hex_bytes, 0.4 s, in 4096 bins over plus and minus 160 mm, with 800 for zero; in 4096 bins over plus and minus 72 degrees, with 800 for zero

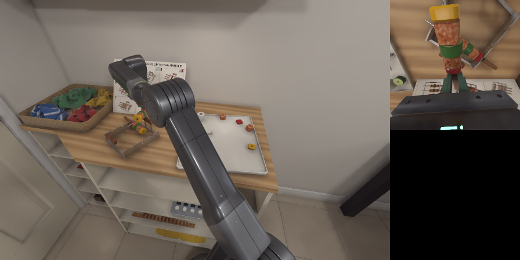R -240 447 709, -1 99 12, -100 -2 8, 13. Base. Head 40 39. Camera 672, 0 63 78, 100 0 0

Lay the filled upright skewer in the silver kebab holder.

8CDC94800753705476FFF800800800800800
